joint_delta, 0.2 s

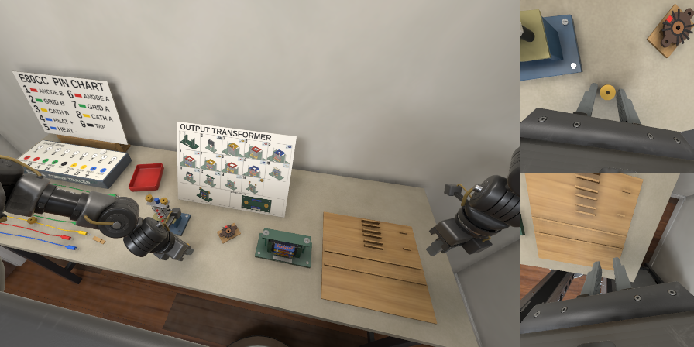R joints 99 53 -116 114 -71 -3 -55, 451 -369 191, 0 0 -100, 41 -91 0, 22. L joints 68 56 -122 117 -24 -40 107, 391 324 16, 31 -12 -94, -36 -93 0, 35. Torso joints 845. Base. Camera 128 16 739, 65 13 -74, 20 -98 0

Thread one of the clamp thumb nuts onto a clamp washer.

B500500500
